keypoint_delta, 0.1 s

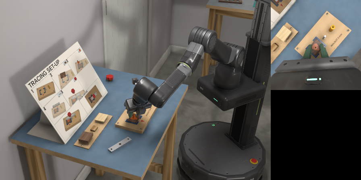R -2 981 1296, -19 88 43, 92 0 40, 28. Base. Camera 1030, 0 55 84, 100 0 0

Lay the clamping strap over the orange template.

R504482492482500491505500507 B500500500
